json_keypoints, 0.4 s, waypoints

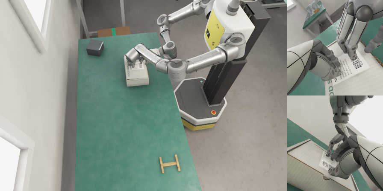R 599 -21 115, 54 -2 -84, 84 -2 54, 27, tips 15 29 134, 25 72 136, 6 72 136, -11 73 132. L 685 -26 96, 0 3 -100, -6 100 3, 8, tips 16 -37 134, 25 -60 135, 6 -62 135, -11 -63 131. Base. Camera 785 1025 1296, -10 -53 -84, -99 16 1
{"right": {"points": [534.3, -19.0, 216.6, 578.8, -20.6, 102.7, 618.5, -21.7, 128.0], "thumb": [14.9, 28.6, 134.4], "index": [25.0, 71.8, 135.6], "middle": [6.4, 72.1, 135.6], "ring": [-11.1, 72.8, 131.6]}, "left": {"points": [684.7, -29.2, 215.6, 684.0, -12.0, 96.0, 685.7, -39.7, 95.2], "thumb": [16.3, -36.7, 134.2], "index": [24.5, -59.8, 135.3], "middle": [6.2, -61.6, 135.1], "ring": [-11.0, -62.6, 131.0]}, "base": [0.0, 0.0, 0.000]}

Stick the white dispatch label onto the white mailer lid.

{"right": {"points": [525.1, -18.4, 217.5, 569.0, -19.8, 103.4, 608.6, -20.9, 128.3], "thumb": [15.0, 28.5, 134.8], "ring": [-11.1, 72.9, 131.6]}, "left": {"points": [684.8, -29.1, 208.3, 683.2, -8.3, 89.0, 685.2, -42.0, 87.9], "thumb": [16.3, -38.0, 134.7], "index": [26.6, -70.4, 137.3], "middle": [6.2, -66.5, 137.1]}}
